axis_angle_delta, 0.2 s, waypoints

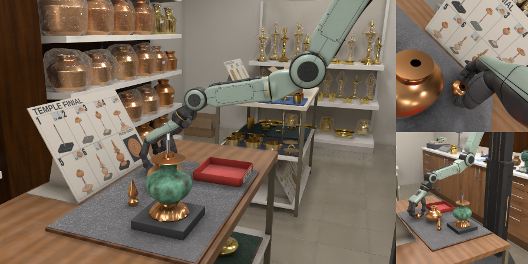R 697 76 39, 0 0 -100, 99 14 0, 47, tips 19 22 149, 31 88 150, 8 88 150, -14 52 67. Camera 204 1152 476, 30 -92 -26, -95 -32 1

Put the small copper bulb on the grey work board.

position: -0.1 0.0 0.7; rotation: -0.03 0.04 1.00 0.4; gripper: 4.8; thumb: 0.0 0.0 0.0; index: 0.0 0.1 0.0; middle: 0.0 0.1 0.0; ring: 0.0 0.0 0.0
